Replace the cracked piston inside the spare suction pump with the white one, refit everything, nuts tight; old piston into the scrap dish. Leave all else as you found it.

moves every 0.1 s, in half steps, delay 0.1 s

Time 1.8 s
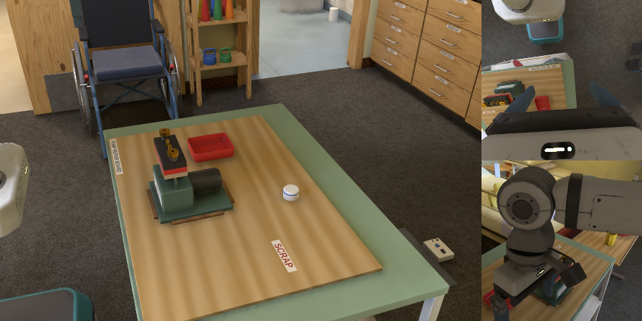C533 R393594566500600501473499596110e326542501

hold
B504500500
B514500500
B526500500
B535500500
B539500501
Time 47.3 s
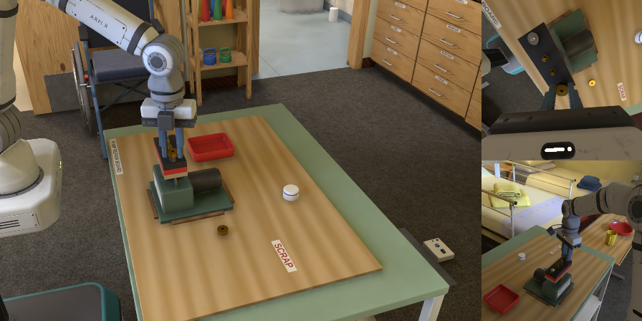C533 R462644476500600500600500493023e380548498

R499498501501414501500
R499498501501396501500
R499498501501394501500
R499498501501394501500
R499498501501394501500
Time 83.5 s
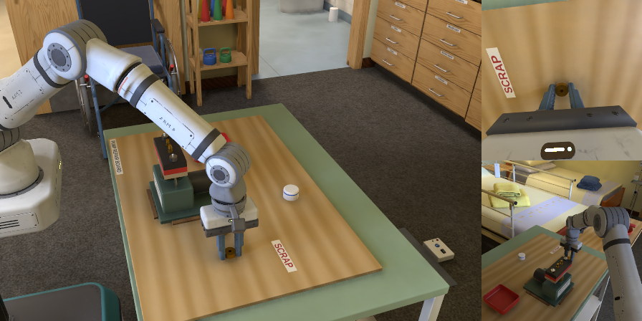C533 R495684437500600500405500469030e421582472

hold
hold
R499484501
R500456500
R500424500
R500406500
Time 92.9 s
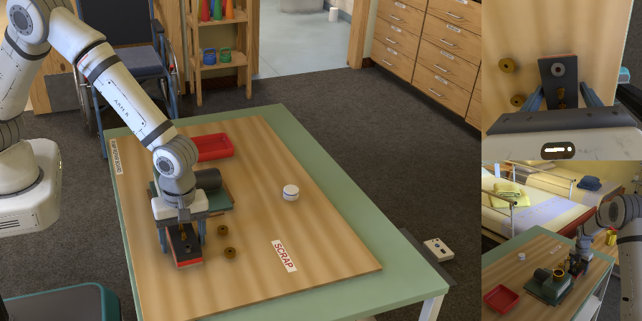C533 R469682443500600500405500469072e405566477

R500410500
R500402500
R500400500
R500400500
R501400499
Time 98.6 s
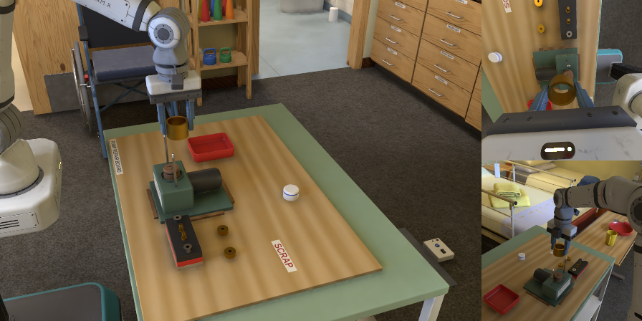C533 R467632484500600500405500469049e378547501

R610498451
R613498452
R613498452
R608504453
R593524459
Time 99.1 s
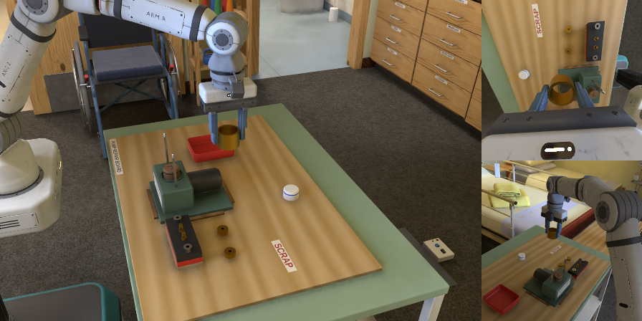C533 R496632470499600500405500469049e404560493

R571546468
R541566482
R516580494
R501584499
R497586500
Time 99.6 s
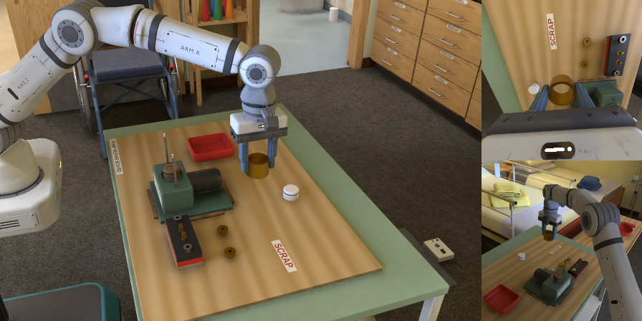C533 R509648465500600500405500469049e420575488

R499586501
R499584501
R499584501
R499580499
R497566500
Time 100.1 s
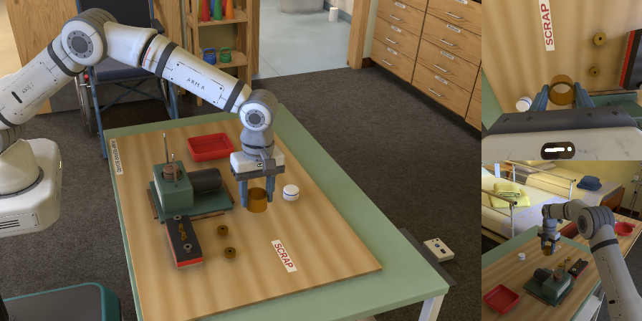C533 R509671465500600500405500469049e424580487

R500548500
R499532501
R500522500
R500510500
hold
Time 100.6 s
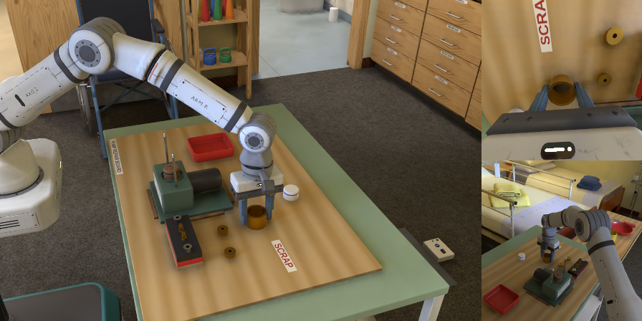C533 R509682465500600500405500469049e428585486

hold
R499504501500500500516
hold
hold
hold
R499500499
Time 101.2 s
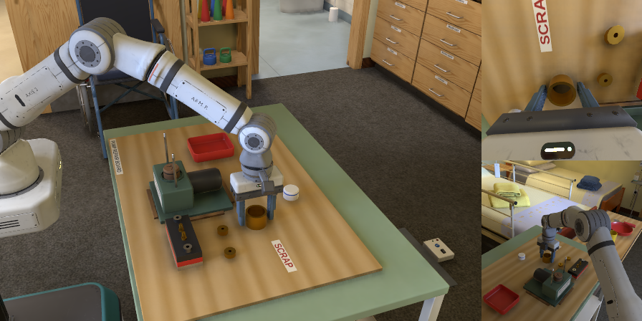C533 R509682465500600500405500469064e428585486

hold
R500484500
R500456500
R500428500
R501408499
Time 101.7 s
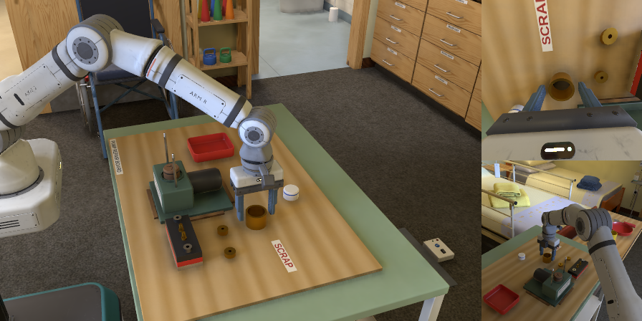C533 R509676465500600500405500469065e427583486

R501402499
R500400500
R500402500
R500402500
R484408506500500500489
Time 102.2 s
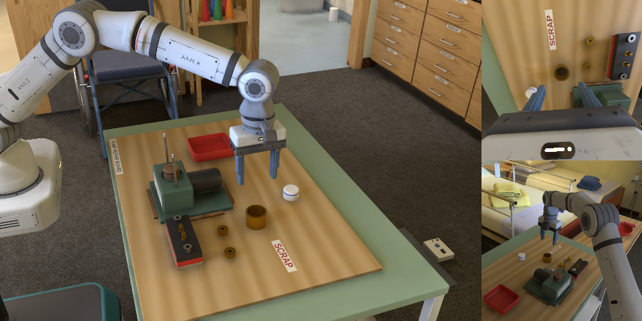C533 R509650465500600500405500469065e421576488

R459420518
R428442531
R402472543
R387494548
R384500551
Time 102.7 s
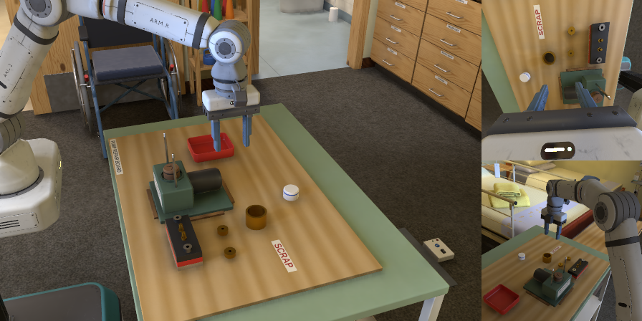C533 R492635472501600500405501469054e406562493

R383500550
R383500550
R396512546
R418530537
R448554523
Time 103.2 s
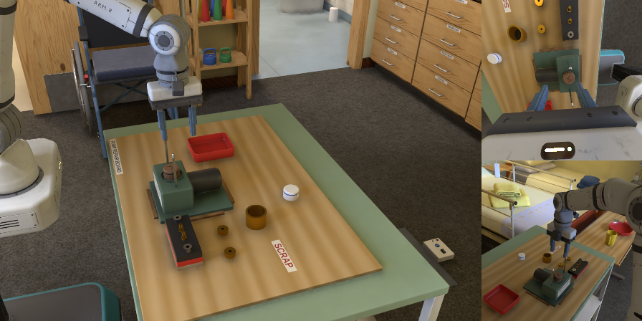C533 R463638485501600500405501469054e379547501

R477574510
R494582503
R500574500
R500550500
R500522500
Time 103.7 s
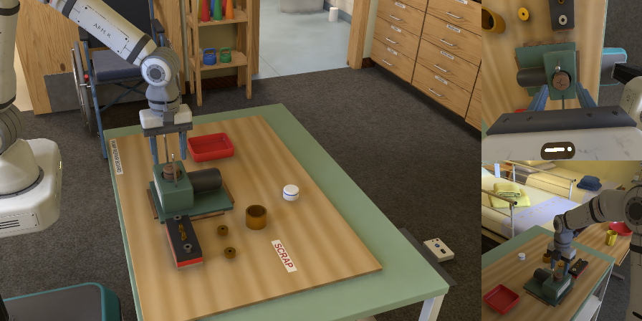C533 R458656487500600500405500469054e380548501

hold
hold
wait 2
R500510500
R500520500
R500526500
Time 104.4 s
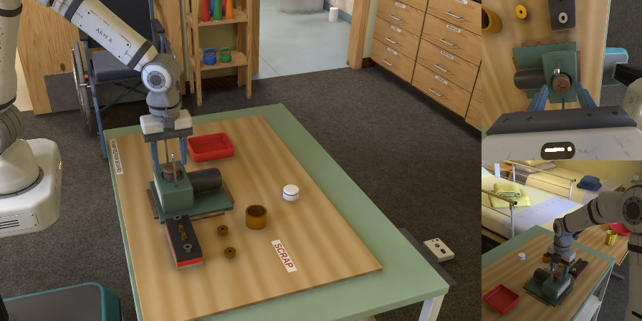C533 R458659487500600500405500469054e382548501

R500524500
R500516500
hold
hold
R500498500500500500460
R500498500500500500460
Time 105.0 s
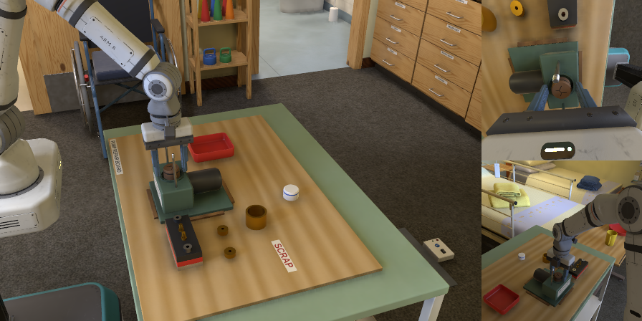C533 R458663487500600500405500469054e385549500

R500500500500500500460
R500500500500500500460
R500500500500500500460
hold
hold
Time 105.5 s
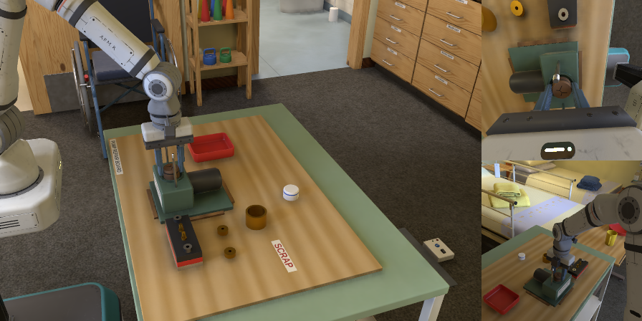C533 R458663487500600500405500469038e385549500

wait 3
R500490500
R500482500
R500476500
R500476500
R500484500
hold
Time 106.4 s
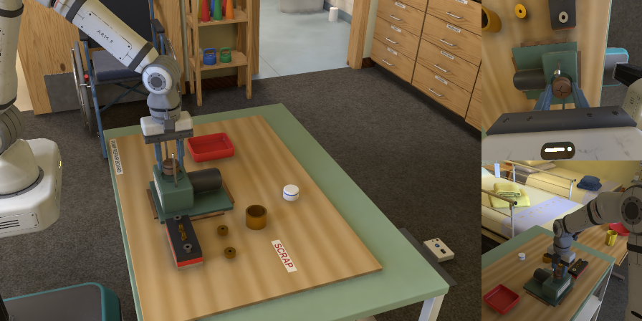C533 R458659487500600500405500469038e382548501

hold
hold
R500470500
R500436500
R500412500
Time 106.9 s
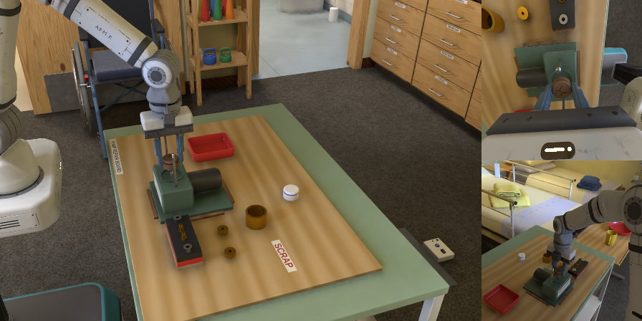C533 R459654487500600500405500469038e381548501

R501408501
R509416522
R516432547
R527460581
R537486607
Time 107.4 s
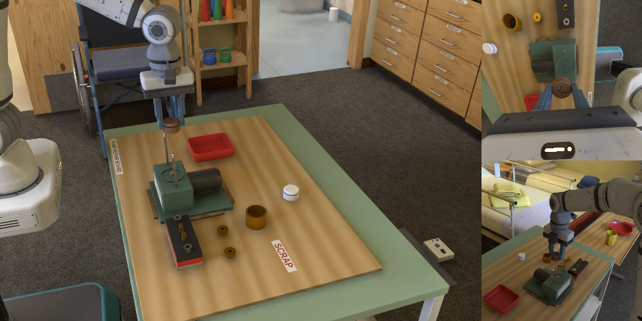C533 R461633494500600500405500469038e373545503

R542498621
R541500622
R540500621
R540502621
R540512615
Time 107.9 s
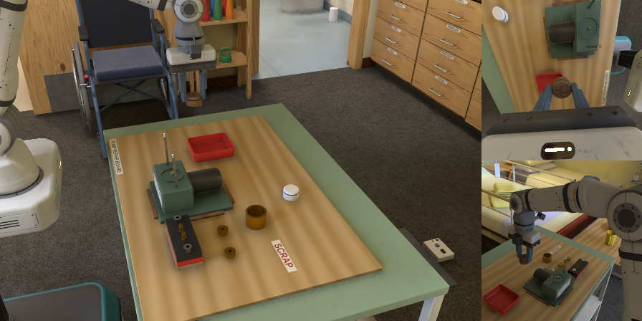C533 R472632526500600500405500469038e382548511

R535526604
R522552569
R512574535
R504588510
R501590501500500500500
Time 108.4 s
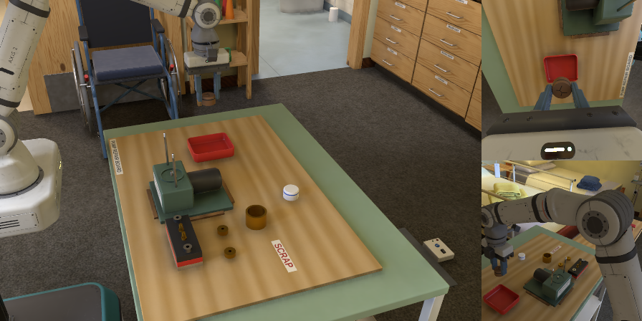C533 R478644545500600500405500469038e394554520

R499590499
R499590499
R499590499
R500586500
R500572500
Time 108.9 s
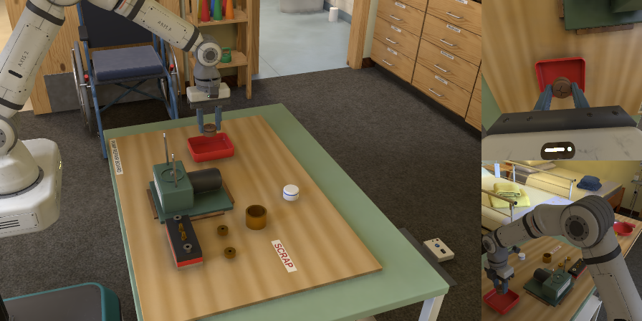C533 R478669545500600500405500469038e403560523

R499556499
R497538500
R500526500
hold
R500504500
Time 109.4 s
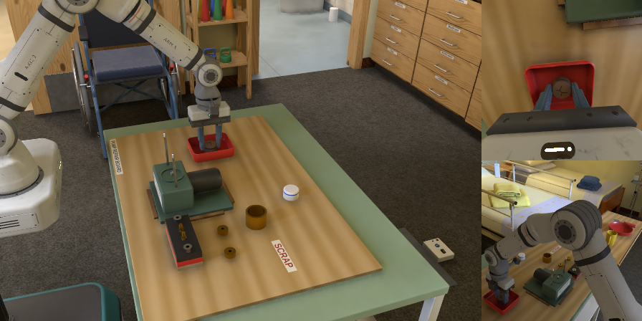C533 R478681545500600500405500469038e409565525

hold
hold
R500502500500500500517
hold
hold
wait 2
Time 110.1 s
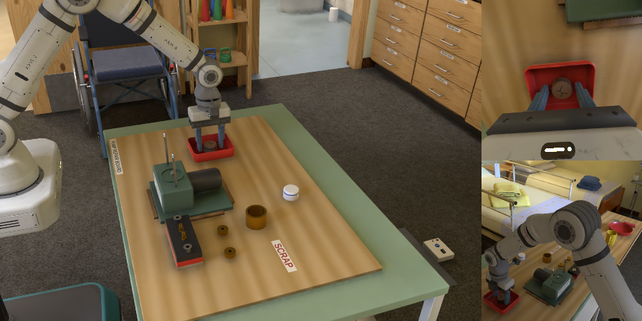C533 R479681545500600500405500469055e409565525

hold
R500482500
R500454500
R513436485500500500503
R539438462
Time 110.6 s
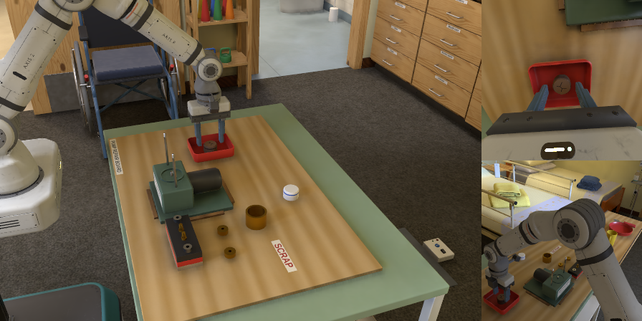C533 R479675545500600500405500469055e407563524

R562458438
R579482423
R586498416
R588502412
R588502412
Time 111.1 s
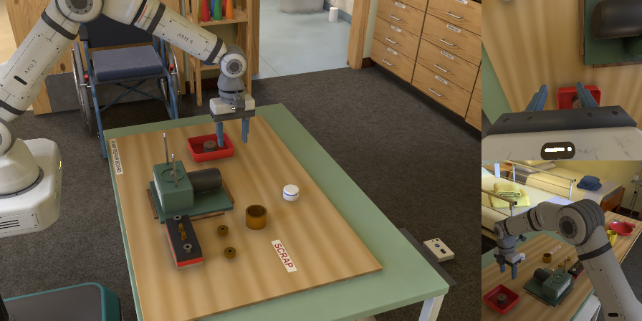C533 R497668526499600500405500469058e413567517

R589500411
R591500412
R589500414
R585506415
R580512419
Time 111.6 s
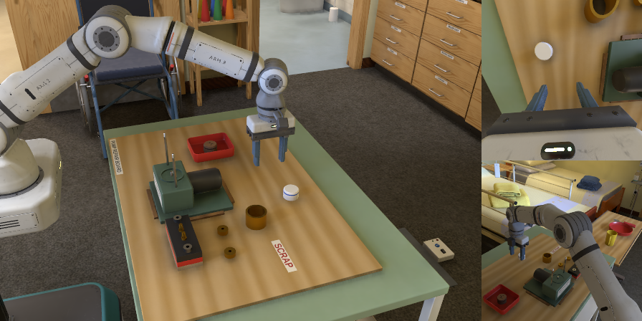C533 R521668503499600500405499469058e430584506

R565528438
R538546465
R515544487
R503520497
hold
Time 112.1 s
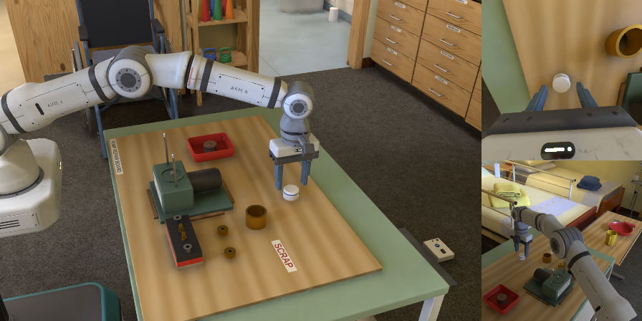C533 R532677491499600500405500469058e441604499

R500498500
hold
R500506500
R500514500
R500520500
R500522500
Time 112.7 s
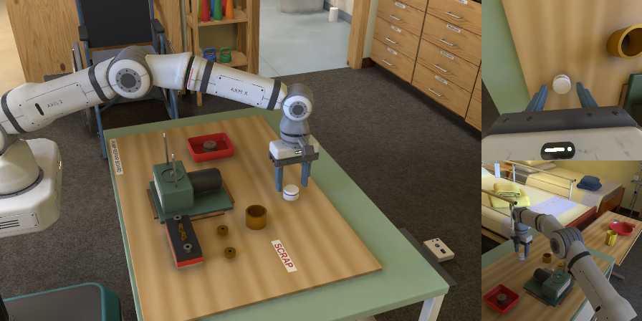C533 R532678491500600500405500469058e441605499

R499518501
hold
R500500500
hold
R500500500500500500460
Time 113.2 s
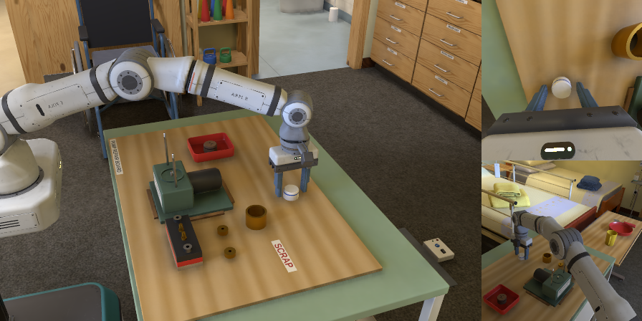C533 R532681491500600500405500469058e441606499

R500500500500500500460
R500500500500500500460
R499498499500500500460
R499498499500500500460
hold
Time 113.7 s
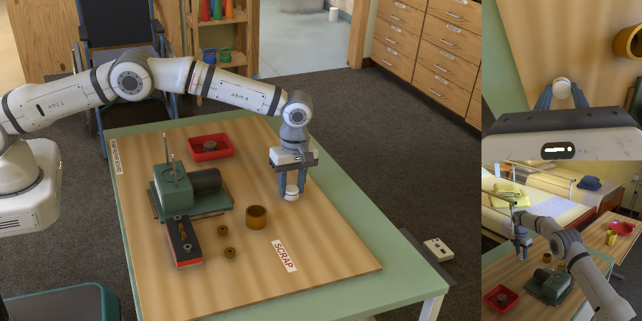C533 R532682491500600500405500469038e441606499

hold
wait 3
R500488500
R500474500
R500464500
R499464501
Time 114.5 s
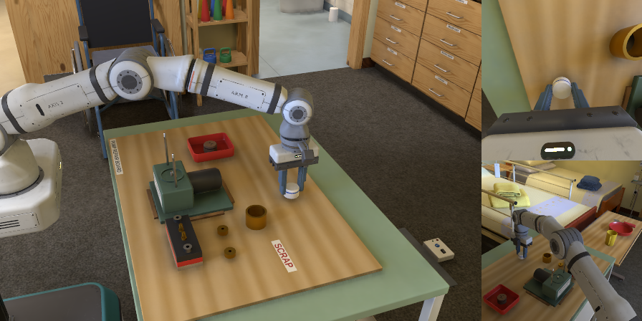C533 R532679491500600500405500469037e441605499

R499476501
R500490500
hold
hold
R500468500
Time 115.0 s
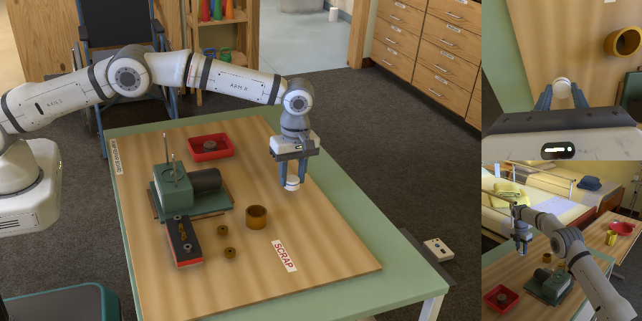C533 R532674491500600500405500469037e440604499

R500436500
R500410500
R500404500
R500406500
R500414500
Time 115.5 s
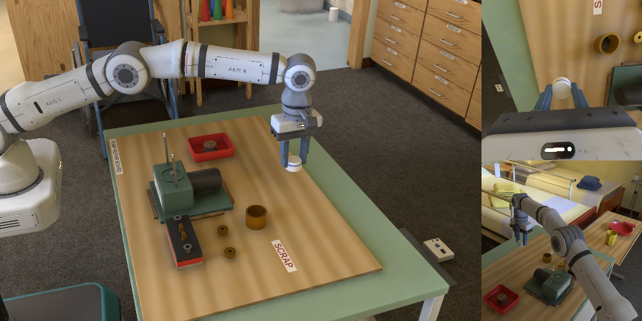C533 R532657491500600500405500469037e440602499

R494416500
R482414498
R470426497
R463456498
R460484498
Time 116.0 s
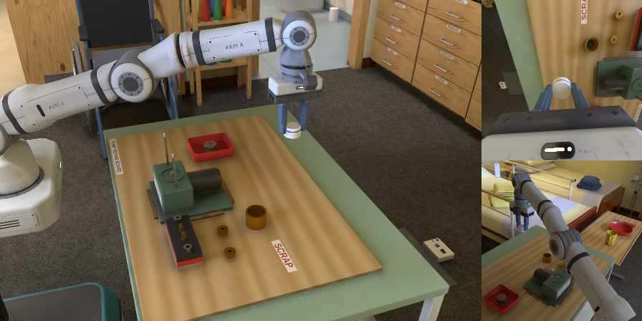C533 R529635491500600500405500469037e440603499

R460496498
R462494497
R462492497
R453494496
R421496493
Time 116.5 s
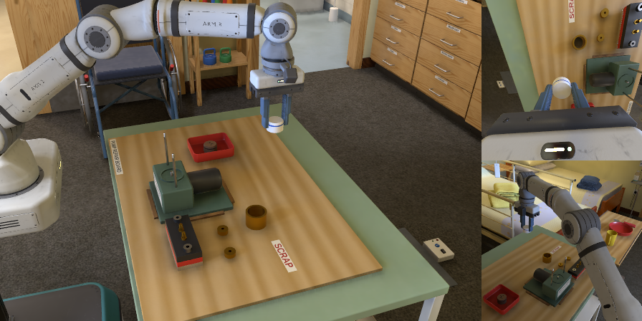C533 R519632490500600500405500469037e427580499

R388496493
R369496492
R369500492
R369504492
R369502492
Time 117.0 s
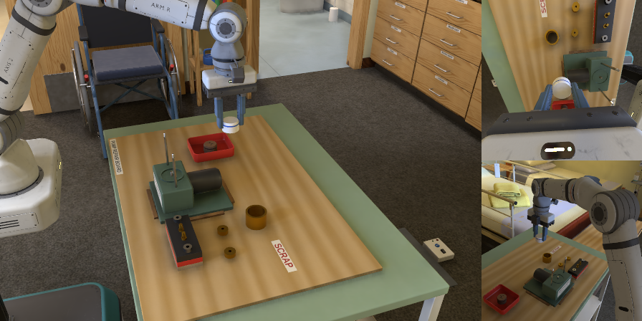C533 R491632489501600500405501469037e400557500

R372500492
R383504493
R418524496
R456546496
R486562499
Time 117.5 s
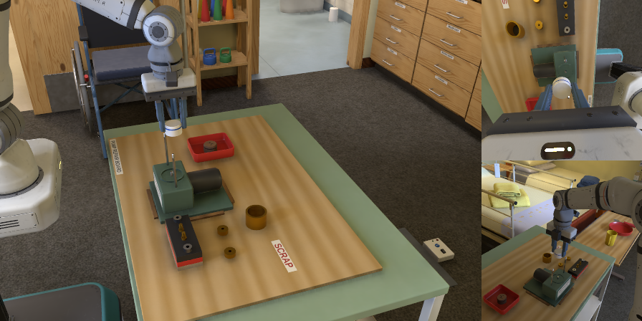C533 R460634487501600500405501469037e374546502

R497564500
R499564501
R500564500
R500560500
R500552500
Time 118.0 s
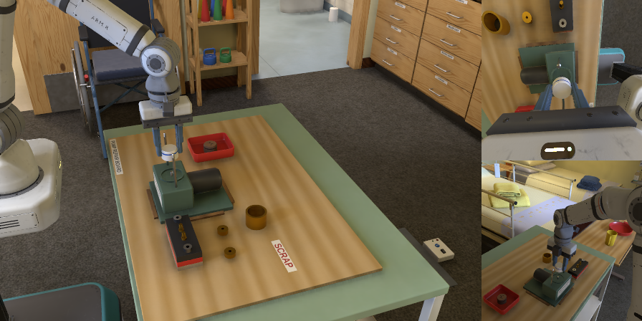C533 R458651487500600500405500469037e379547501

R499532501
R500510500
hold
hold
R500502500
R500508500
